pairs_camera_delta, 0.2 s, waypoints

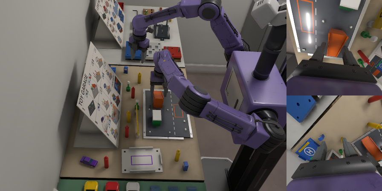R -27 -196 1546, -6 72 69, 87 38 -32, 52. L 75 -11 1450, -6 72 70, -100 -4 -4, 56. Base. Camera 1058, 6 -72 -69

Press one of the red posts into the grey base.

R: position x=+0 y=+0 z=+0 | L: position x=-5 y=-26 z=-42 rotation rx=-0.1 ry=+1.4 rz=+1.4 | base forward=+0 left=+0 turn_left=+0.0
